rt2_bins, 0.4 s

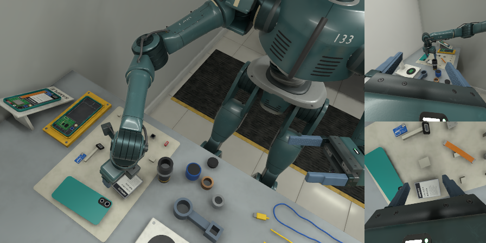R 576 -274 48, -3 -22 -97, -99 13 0, 83. L 402 103 277, 49 -87 -7, -83 -44 -36, 110. Base. Camera 808 -13 773, -54 -24 -81, -53 84 11

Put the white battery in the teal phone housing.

0 131 144 121 136 126 126 62 128 128 128 128 128 128 0 128 128 128
